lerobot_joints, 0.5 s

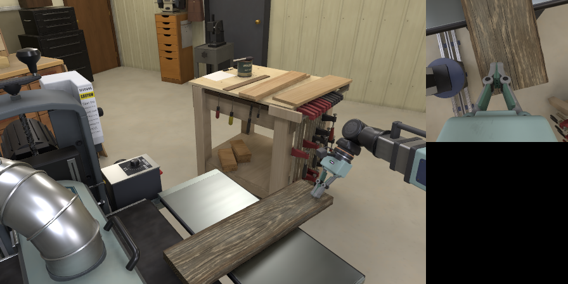R joints 18 84 32 43 35 -89 80, 580 -36 879, 11 57 -82, 98 -18 1, 0. Torso joints 633. Base. Camera 133 688 1497, 72 -51 -47, -59 -81 -2
{"j1.pos": 18.0, "j2.pos": 83.8, "j3.pos": 32.3, "j4.pos": 42.8, "j5.pos": 34.9, "j6.pos": -89.1, "j7.pos": 80.0, "grip.pos": 0, "t1.pos": 632.7, "forward.pos": 0.0, "left.pos": 0.0, "turn_left.pos": 0.0}

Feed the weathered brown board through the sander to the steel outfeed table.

{"j1.pos": 18.9, "j2.pos": 83.2, "j3.pos": 15.7, "j4.pos": 26.2, "j5.pos": 34.4, "j6.pos": -89.3, "j7.pos": 78.9, "grip.pos": 0, "t1.pos": 632.5, "forward.pos": 0.0, "left.pos": -0.1, "turn_left.pos": 0.0}
